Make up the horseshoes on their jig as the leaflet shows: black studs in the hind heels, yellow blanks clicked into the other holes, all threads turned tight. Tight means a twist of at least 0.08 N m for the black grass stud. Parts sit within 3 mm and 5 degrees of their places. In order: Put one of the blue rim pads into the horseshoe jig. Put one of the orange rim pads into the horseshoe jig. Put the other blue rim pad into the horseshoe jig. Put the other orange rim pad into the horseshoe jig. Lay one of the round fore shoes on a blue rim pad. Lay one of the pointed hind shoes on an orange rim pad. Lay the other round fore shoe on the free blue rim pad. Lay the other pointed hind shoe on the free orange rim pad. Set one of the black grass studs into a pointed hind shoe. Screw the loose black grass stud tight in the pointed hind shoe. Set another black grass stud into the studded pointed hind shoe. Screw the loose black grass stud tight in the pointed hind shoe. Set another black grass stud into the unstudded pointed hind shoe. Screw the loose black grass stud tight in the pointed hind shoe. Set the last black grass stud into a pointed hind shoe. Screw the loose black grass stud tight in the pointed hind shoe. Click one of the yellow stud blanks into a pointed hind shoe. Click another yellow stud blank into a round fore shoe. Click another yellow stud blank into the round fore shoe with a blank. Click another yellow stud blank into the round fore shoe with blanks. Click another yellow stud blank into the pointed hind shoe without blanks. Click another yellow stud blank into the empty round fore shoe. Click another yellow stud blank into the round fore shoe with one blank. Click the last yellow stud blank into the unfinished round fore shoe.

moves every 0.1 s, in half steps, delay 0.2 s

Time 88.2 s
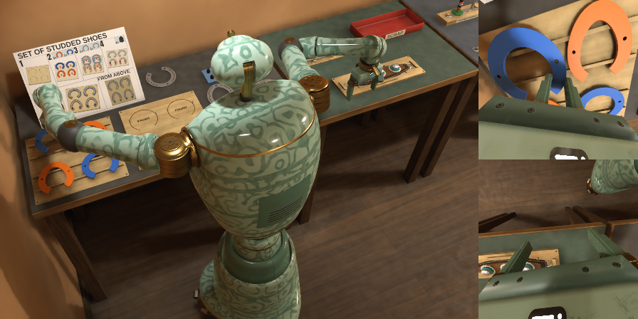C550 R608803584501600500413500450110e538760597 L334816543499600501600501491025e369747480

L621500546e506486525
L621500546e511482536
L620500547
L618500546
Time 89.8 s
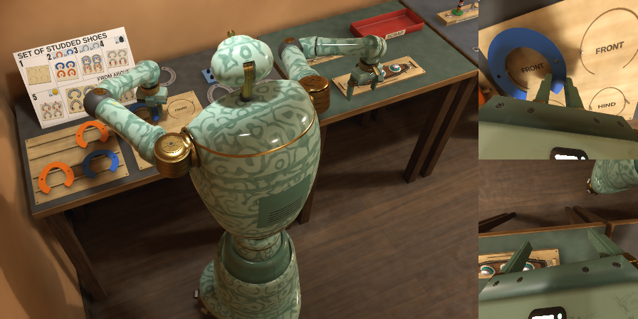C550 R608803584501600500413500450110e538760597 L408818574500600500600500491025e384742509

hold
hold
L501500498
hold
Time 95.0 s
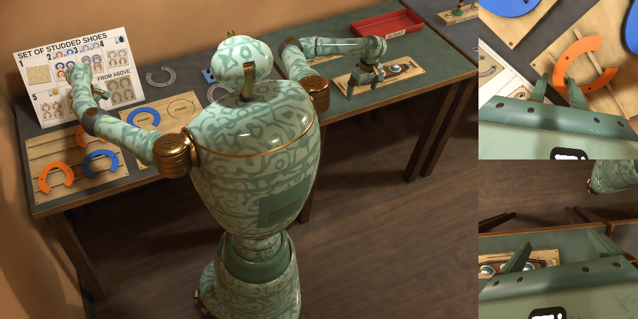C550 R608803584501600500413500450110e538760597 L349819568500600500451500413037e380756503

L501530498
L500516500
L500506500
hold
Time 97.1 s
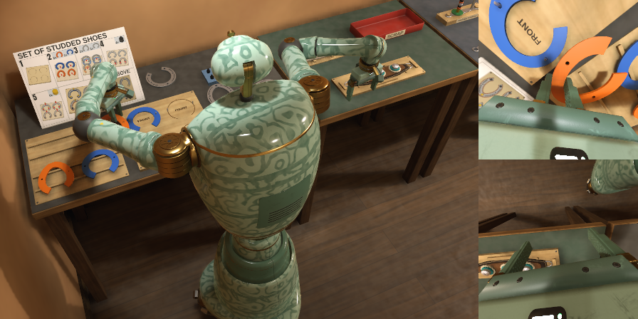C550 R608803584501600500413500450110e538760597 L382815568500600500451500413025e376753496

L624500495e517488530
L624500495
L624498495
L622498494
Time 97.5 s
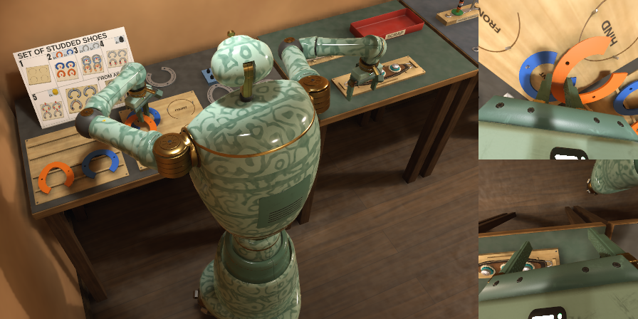C550 R608803584501600500413500450110e538760597 L404815567500600500451500413025e379751502

L622498494
L618498496
L611498496
L588500496
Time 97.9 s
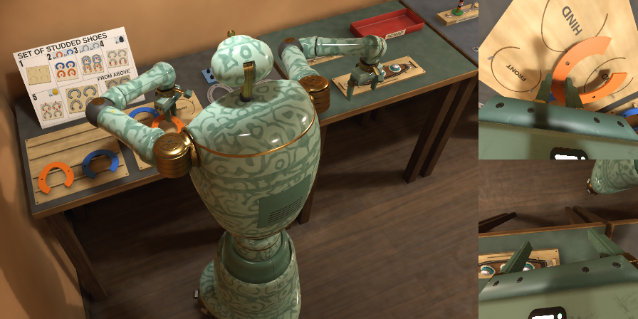C550 R608803584501600500413500450110e538760597 L434815567500600500451500413025e387750513

L562502497
L532508497
L511512498
L503510500
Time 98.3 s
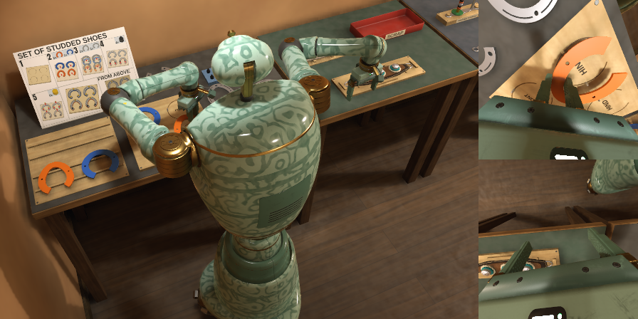C550 R608803584501600500413500450110e538760597 L448816567500600500451500413025e394750520

L501506498
L501504498
L500504500
hold
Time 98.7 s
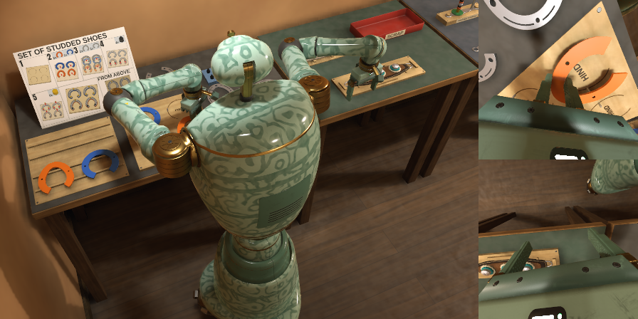C550 R608803584501600500413500450110e538760597 L449818567501600500451500413025e395752520

hold
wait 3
L500504500
L499512502500502500500
L499522502
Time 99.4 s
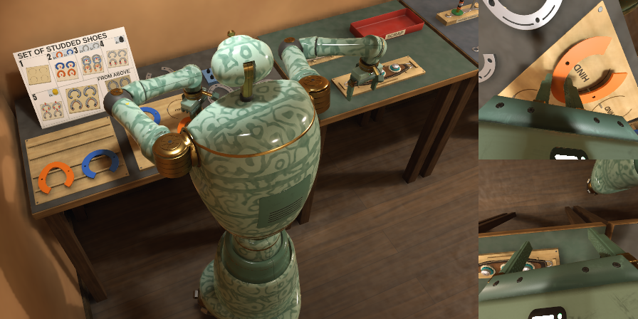C550 R608803584501600500413500450110e538760597 L449819567501600500451500413025e395752520

L500528500
L501524498
L501514498
L500504500
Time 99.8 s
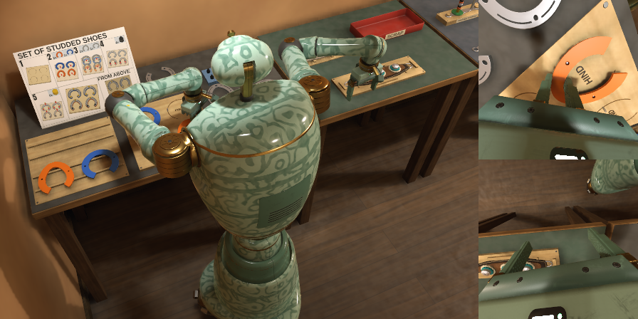C550 R608803584501600500413500450110e538760597 L448824567501600500450500414025e396756520

hold
hold
L500502500500500500513
hold
hold
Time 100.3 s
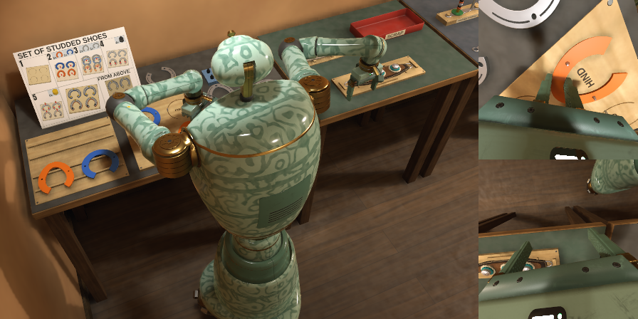C550 R608803584501600500413500450110e538760597 L449825567501600500450500414025e396756520

hold
L501496498
L500486497
L494470495500494500500
L483452490500482500500
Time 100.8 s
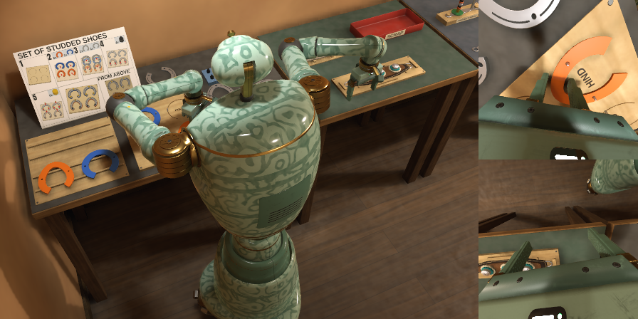C550 R608803584501600500413500450110e538760597 L449824567501600500450500414038e395756520

L461452478500462500500
L433466462499436502500
L413484449497416500500
L401492445497404500500
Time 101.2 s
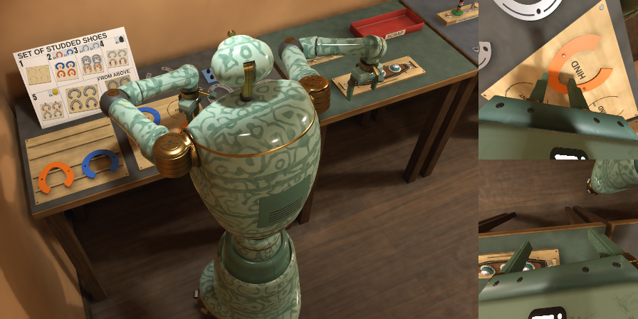C550 R608803584500600500413500450110e538760597 L440815562500600500476500403038e388747514

L396498442499400502500
L393500439499398502500
L394500438499396502500
L393500439499396502500
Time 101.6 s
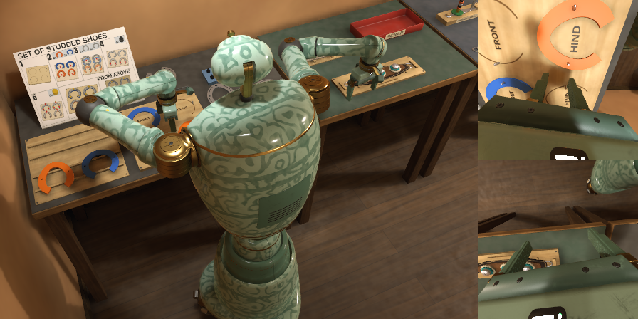C550 R608803584500600500413500450110e538760597 L418814550500600501547500412038e375742495

L393500439497398500500
L393500439497398500500
L396500442499398502500
L398500443499400502500
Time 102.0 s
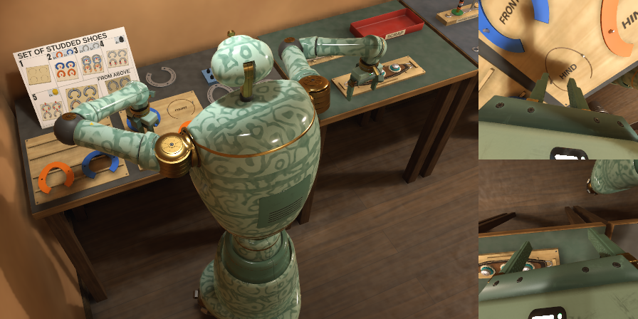C550 R608803584500600500413500450110e538760597 L399814538501600500592500461038e368740473

L412502451499414502500
L433502462499436502500
L458506476497460500500
L480510487499480502500
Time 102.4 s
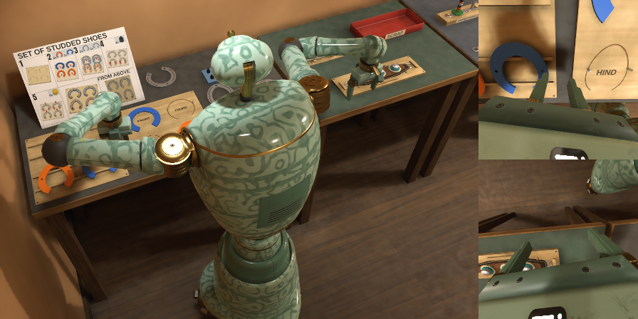C550 R608803584500600500413500450110e538760597 L379814527500600501596500528038e366741457

L494512495
L498508499
L500504500
L500502500500500500500
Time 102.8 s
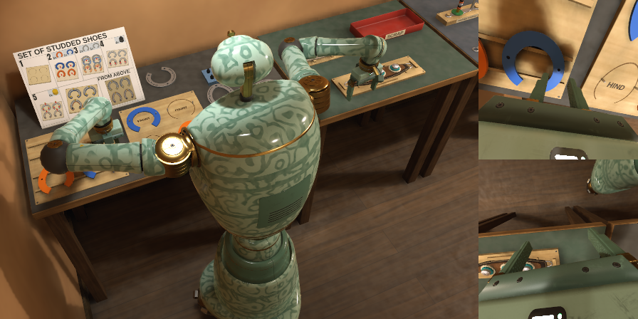C550 R608803584501600500413500450110e538760597 L374817524500600500591500541038e366741455

hold
L501500498
hold
hold
hold
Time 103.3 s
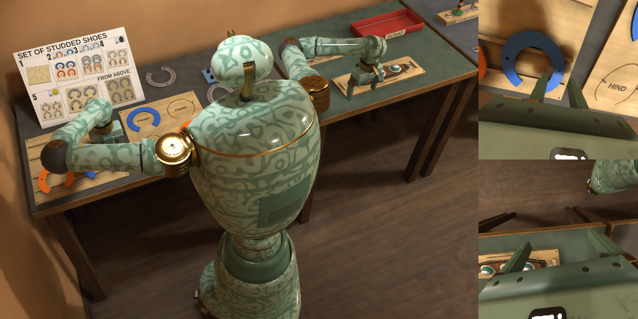C550 R608803584501600500413500450110e538760597 L375817524500600500591500541038e366742455

L501506498
L502514497500502500500
L501526498
L501536498e500506510
L501530498
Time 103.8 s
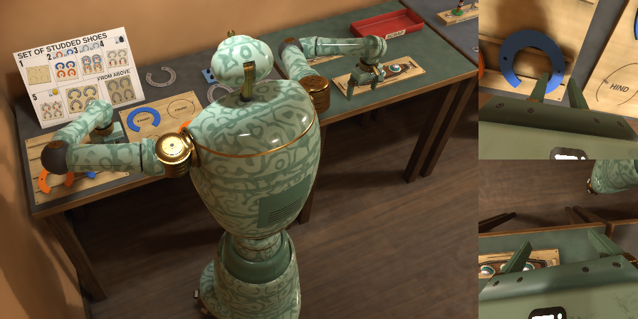C550 R608803584501600500413500450110e538760597 L375822524500600500592500540038e366743456

L500518500
hold
hold
hold
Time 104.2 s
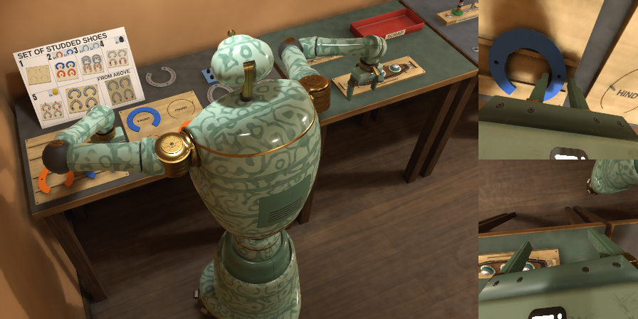C550 R608803584501600500413500450110e538760596 L375825524500600500592500540038e366744457

L501500498501500498480
hold
hold
hold
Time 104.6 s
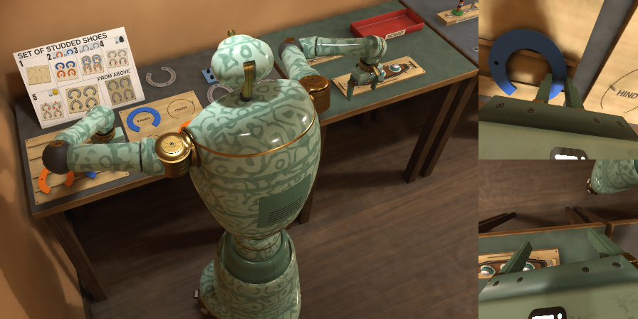C550 R608803584501600500413500450110e538760596 L375825524500600500592500540025e366744457

L500498500500500500491
L500490500
L503480502
L512462511
L523450522
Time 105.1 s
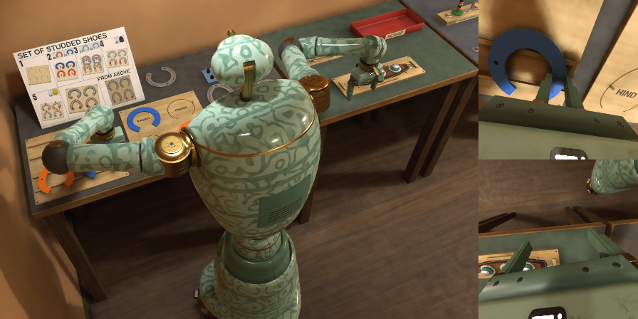C550 R608803584501600500413500450110e538760596 L375823524500600500592499540025e366743457

L544460545
L563480565
L577492578e515480604
L583498583500500500500
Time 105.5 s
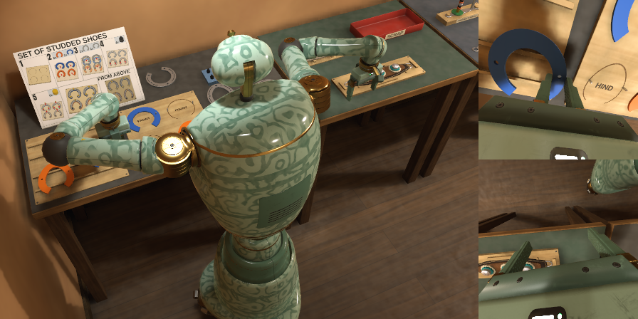C550 R608803584501600500413500450110e538760596 L386815536500600500592500540025e367739467

L585498584
L583498585
L583500585
L585500587
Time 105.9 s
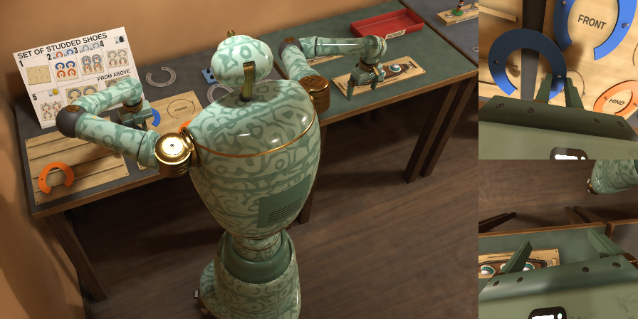C550 R608803584501600500413500450110e538760597 L404815554500600499591500540025e373736490

L586500585
L583500585
L583498585
L583500585500500500500
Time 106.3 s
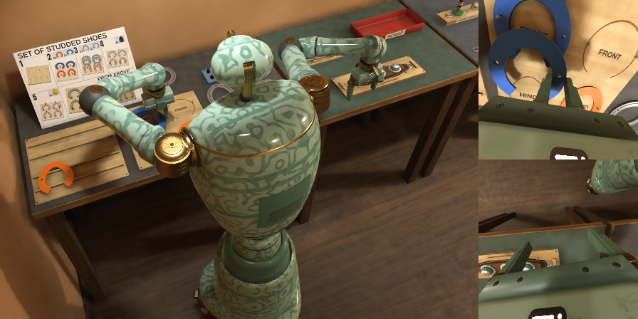C550 R608803584501600500413500450110e538760597 L420815571500600499591500540025e387737512

L582500584
L577500578
L560500563
L544504545
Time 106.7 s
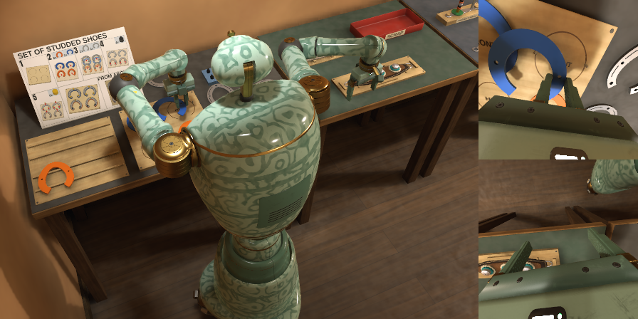C550 R608803584501600500413500450110e538760597 L439815591500600498591500540025e406742528

L521510526
L506514509
L499512502
L498506499
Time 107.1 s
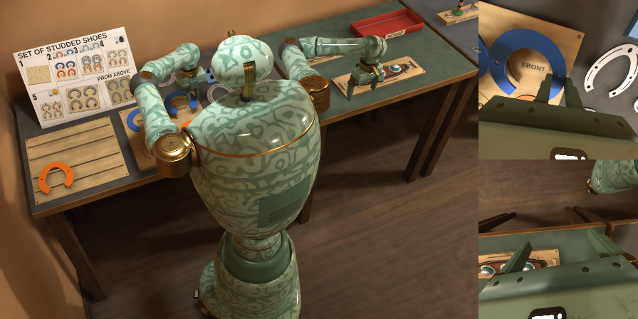C550 R608803584501600500413500450110e538760597 L443818596500600499591500540025e415745532

L498504499
hold
L498502499
hold
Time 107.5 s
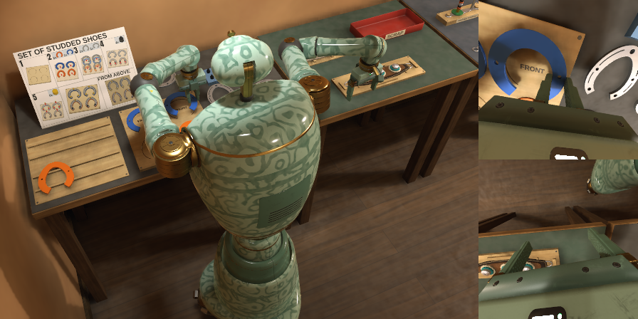C550 R608803584501600500413500450110e538760597 L443819596500600499591500540025e415746532

hold
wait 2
L500504497
L501508496
L501518496
